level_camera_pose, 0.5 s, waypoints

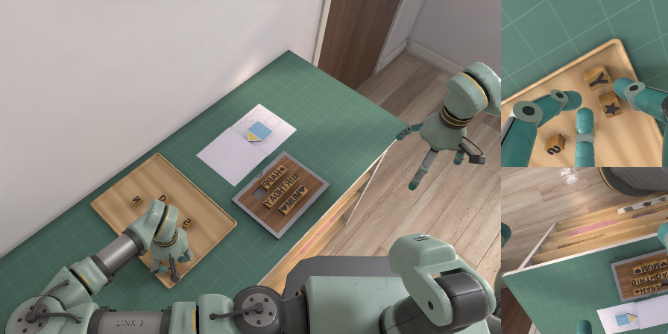R 421 739 499, 0 100 0, -100 0 1, 142, tips 0 -82 147, 71 41 147, -71 41 147. L -192 975 338, 0 100 0, -68 0 -73, 26, tips 0 40 147, 10 -6 147, -10 -6 147. Base. Camera 1046, 1 84 54, 100 -1 0
R605685375500600500400500501142t500500500i500500500m500500500 L452744335500600500432500427026t500500500i500500500m500500500 B500500500

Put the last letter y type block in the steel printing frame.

L452754335500600500433500425026i501500500
